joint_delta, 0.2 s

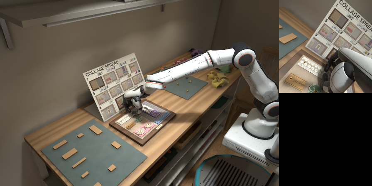R joints -42 34 82 -51 48 55, 655 430 29, 0 0 -100, 100 -2 0, 0, tips 24 52 155, 27 80 157, 9 64 89, -14 61 79, -32 59 72. Torso joints 379. Base. Camera 9 1129 790, 54 -64 -54, -75 -66 3

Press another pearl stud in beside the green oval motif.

R499500498501501498501t500498500i500502500m500500500r500500500l501500500 B500500500
